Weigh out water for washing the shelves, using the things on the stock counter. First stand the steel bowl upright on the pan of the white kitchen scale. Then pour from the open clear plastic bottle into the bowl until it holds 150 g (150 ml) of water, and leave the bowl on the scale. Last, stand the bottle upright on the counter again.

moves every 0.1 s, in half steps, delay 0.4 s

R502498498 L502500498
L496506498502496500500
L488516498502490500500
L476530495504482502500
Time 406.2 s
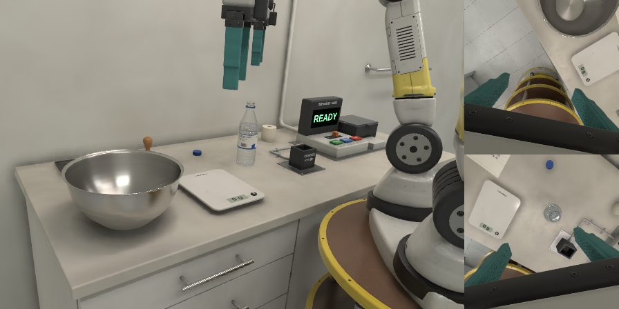C518 R520522531500600500515500599110e597465488 L502520416500600500515500599110e582462380

L462544493508474502500
L454552493508470502500
L448556492508468502500
L448558492510466504500
L448558492510466504500
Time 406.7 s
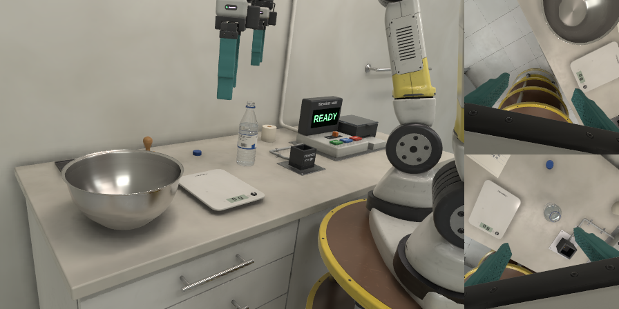C518 R520522531500600500515500599110e597465488 L496527415499600503501497600110e579463381

L448556492510466504500
L448558492510466502500
L448558492508466502500
L448558492508466504500
L454564495508470504500
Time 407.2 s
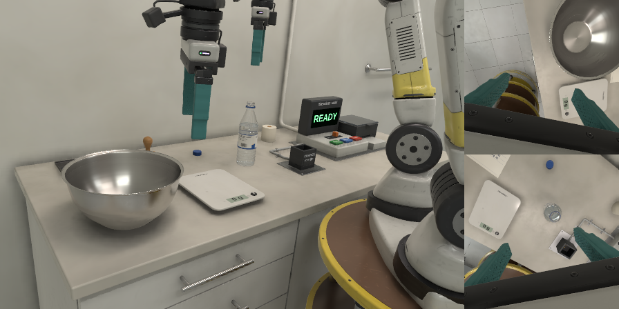C518 R520521531500600500515500599110e597465488 L481544413495599511470488595110e569466382

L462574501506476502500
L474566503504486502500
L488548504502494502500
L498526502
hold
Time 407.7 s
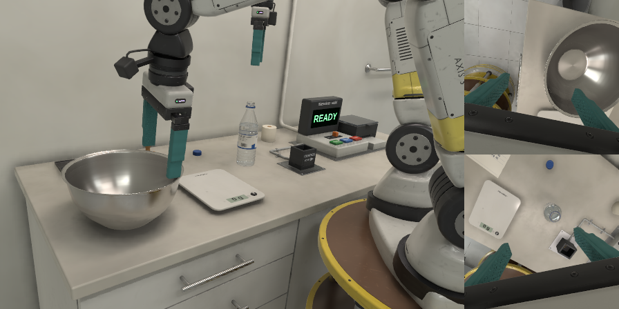C518 R520521531500600500515500599110e597464488 L467562412490598515444482581110e558471385

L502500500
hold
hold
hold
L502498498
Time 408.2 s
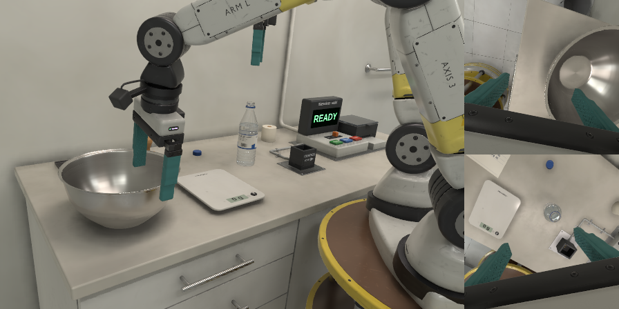C518 R520521531500600500515500599110e597464488 L465569413488598516442480579110e555473386

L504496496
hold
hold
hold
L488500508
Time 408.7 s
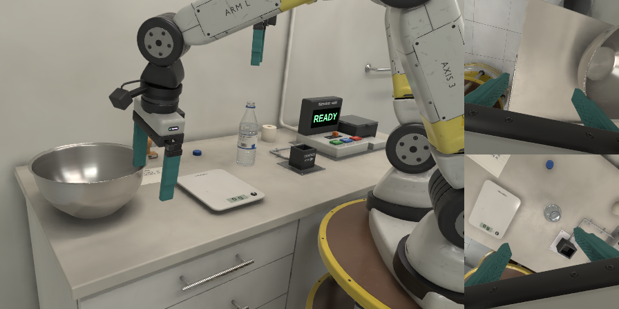C518 R520522531500600500515500599110e597464488 L465569413488598516442480579110e555472386

L470500515
L449500525
L437498532
L431498534
L433502534
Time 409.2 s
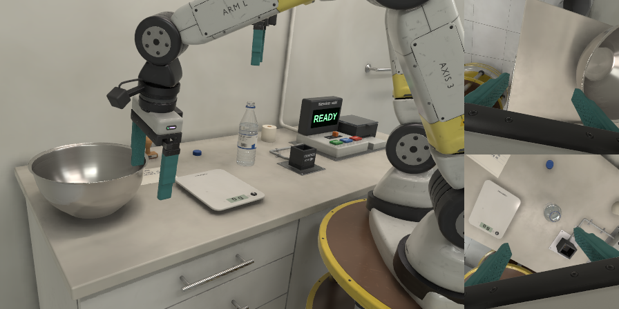C518 R520521531500600500515500599110e597464488 L463569414489598516442481579110e554473386

L449520527
L469540519
L484552512
L492556510
L498548506
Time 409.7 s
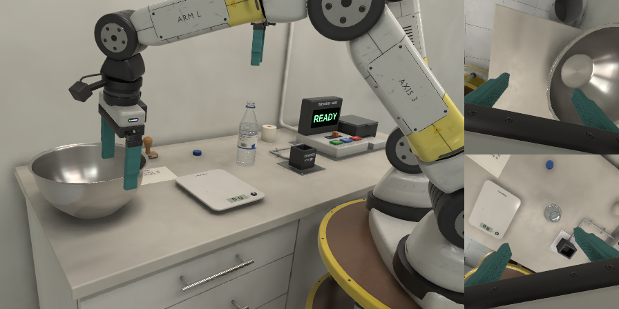C518 R520522531500600500515500599110e597464488 L445570422489598516442481579110e539484393

L500534504
L500516502
L502504500
hold
hold
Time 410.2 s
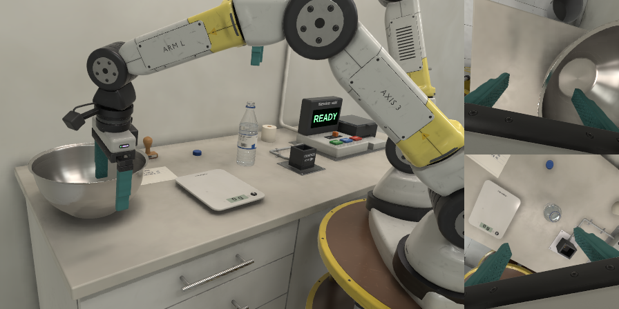C518 R520522531500600500515500599110e597464488 L441585426489598516442481579110e532492396

L502498498500500502460
L502498498500500502460
L502498498500500500460
hold
hold
L502498498502500500460
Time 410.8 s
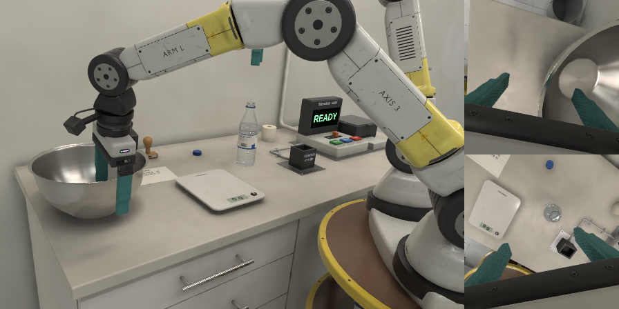C518 R520522531500600500515500599110e597464488 L441585426488598516442480579110e532492396

L502498500502500500460
L502498498500500500460
L502498500500500500468
hold
L502496500
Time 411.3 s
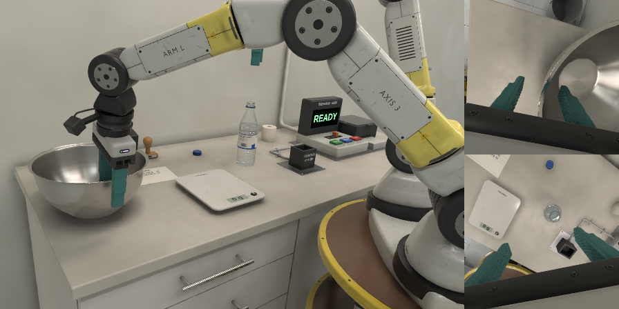C518 R520522531500600500515500599110e597464488 L441585426488598516442480579053e532492396

L502488498
L502476498
L500462500
L500454500
L502460498
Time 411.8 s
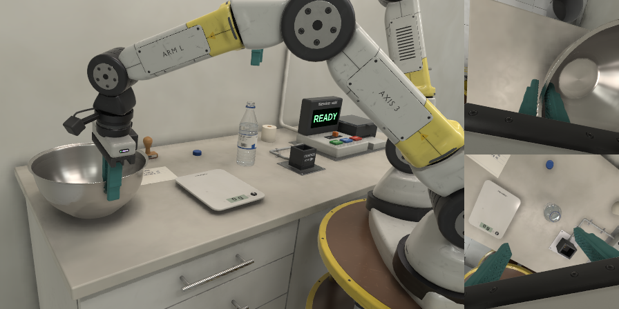C518 R520522531500600500515500599110e597464488 L441585426489598516442481579014e532492396

L502472498
L500484500
L500492500
L502496500504500504500
hold
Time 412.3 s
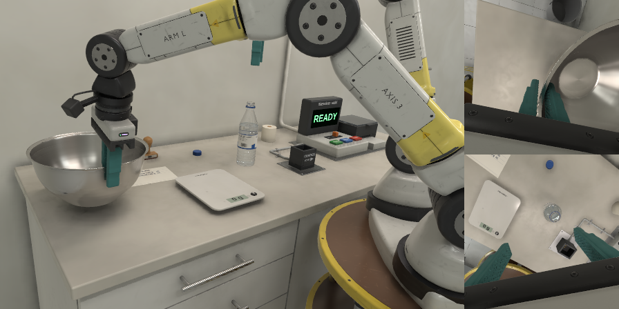C518 R520521531500600500515500599110e597464488 L441576426489598515442481579014e534490396

L502496498
hold
hold
hold
L500496500
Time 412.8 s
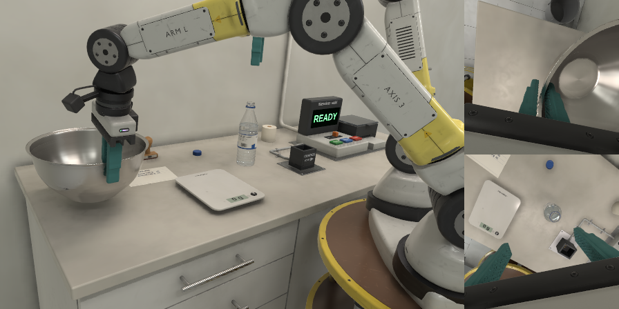C518 R520522531500600500515500599110e597464488 L441575426488598516442480579014e534489396

hold
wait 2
L518496507
L538494515
L559492528
L577490538
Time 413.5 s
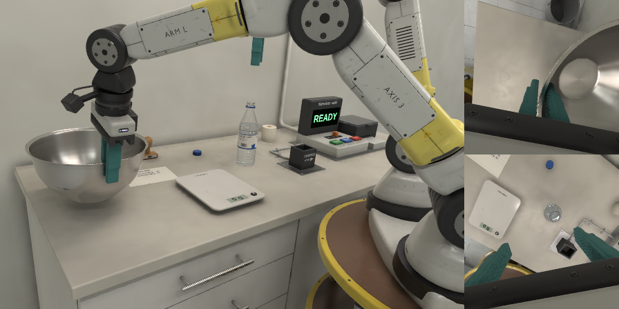C518 R520522531500600500515500599110e597464488 L441575426488598516442480579014e534490396

L589490543
L593492543
L593492543500502498500
L595490545
L595490545502500500500
